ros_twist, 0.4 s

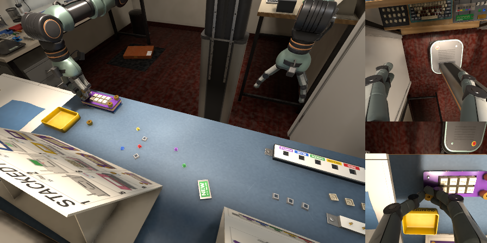R 416 -402 49, 0 0 -100, -6 100 0, 3, tips 0 -10 145, 12 4 146, -12 16 146. L 173 262 62, -1 -1 -100, -13 -99 1, 126, tips 0 75 145, 12 -74 147, -12 -74 147. Base. Camera 757 152 471, -61 -27 -75, -37 93 -3

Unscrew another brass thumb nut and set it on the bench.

right_twist: {linear: {x: 0.007, y: 0.005, z: 0.001}, angular: {x: -0.01, y: 0.00, z: 2.15}}
right_gripper: {position: 0.000}
right_thumb: {thumb_x: 0.000, thumb_y: 0.000, thumb_z: 0.000}
right_index: {index_x: 0.000, index_y: 0.000, index_z: 0.000}
right_middle: {middle_x: 0.000, middle_y: -0.002, middle_z: -0.002}
left_twist: {linear: {x: 0.000, y: 0.000, z: 0.000}, angular: {x: 0.00, y: 0.00, z: 0.00}}
left_gripper: {position: 0.126}
left_thumb: {thumb_x: 0.000, thumb_y: 0.000, thumb_z: 0.000}
left_index: {index_x: 0.000, index_y: 0.000, index_z: 0.000}
left_middle: {middle_x: 0.000, middle_y: 0.000, middle_z: 0.000}
cmd_vel: {linear: {x: 0.000, y: 0.000}, angular: {z: 0.000}}
